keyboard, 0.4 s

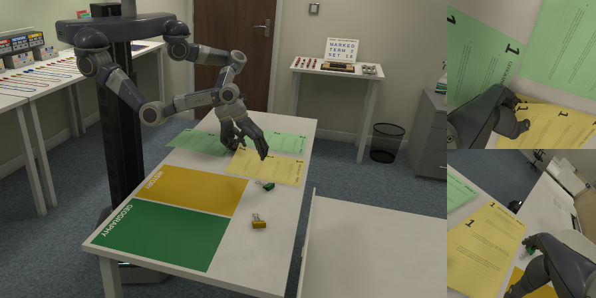R 115 622 1221, -13 99 5, 93 14 -33, 96, tips 15 -12 123, 21 106 124, 4 106 125, -12 107 122, -28 104 102. L 102 699 1402, 61 39 -69, 26 -92 -29, 11, tips 15 -29 124, 15 -65 126, 6 -44 74, -10 -40 66, -22 -40 59. Base. Camera 1490, 1 45 89, 100 -3 0

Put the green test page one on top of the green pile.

L> a1 r4 w2 x1 index 0 2 0
